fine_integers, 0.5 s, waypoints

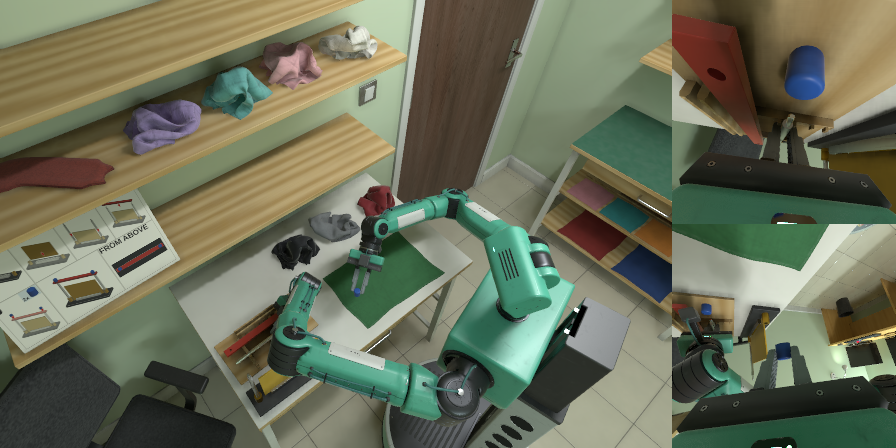R 477 53 175, -25 78 -57, -95 -30 0, 20. L 647 287 33, 15 70 -70, -98 21 -1, 10. Base. Camera 84 673 1405, 39 -50 -77, -80 -60 -1
47660,5260,17543,-19226,14123,10024,2040,64689,28652,3270,-15404,18988,6392,1048,0,0,0

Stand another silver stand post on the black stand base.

47708,5350,17500,-19227,14125,10019,0,64666,28686,6812,-15405,18986,6381,0,1,-2,-2
